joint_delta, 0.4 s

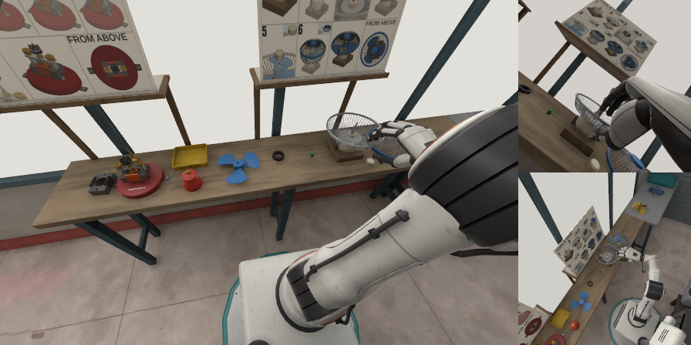R joints 77 7 123 55 101 -163, 423 -343 920, 71 11 -70, 68 16 71, 43, tips 21 35 176, 30 99 178, 6 99 178, -18 103 172, -40 99 156. Torso joints 307. Base. Camera 15 142 1369, 63 -10 -77, -16 -99 0

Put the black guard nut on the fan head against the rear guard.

R510477501481507523507t500496500i500503500m500503500r500501500l501506499 B500500500
